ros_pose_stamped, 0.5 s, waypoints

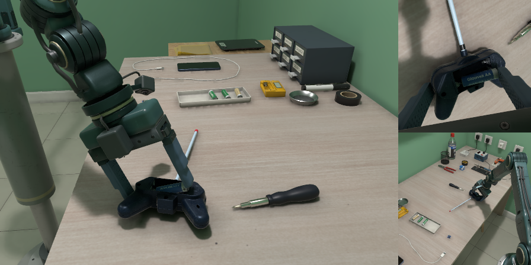R 425 -446 795, 38 -18 -91, 89 -22 41, 91. Camera 457 -807 1096, 8 86 -51, 100 -9 -1
pose: {position: {x: 0.4248, y: -0.4456, z: 0.7948}, orientation: {x: 0.775, y: 0.595, z: 0.098, w: 0.188}}
gripper: {position: 0.0909}

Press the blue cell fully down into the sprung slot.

pose: {position: {x: 0.4248, y: -0.4457, z: 0.7938}, orientation: {x: 0.773, y: 0.598, z: 0.099, w: 0.188}}
gripper: {position: 0.0863}
